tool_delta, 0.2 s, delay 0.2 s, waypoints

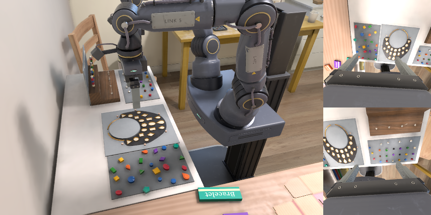R -117 463 1012, 0 100 0, -26 0 97, 110. L -86 420 621, 0 100 0, -25 0 97, 110. Camera 1497, 0 61 79, 100 0 0

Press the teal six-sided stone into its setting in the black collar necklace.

R500500500500500501500 L466500551500500505460
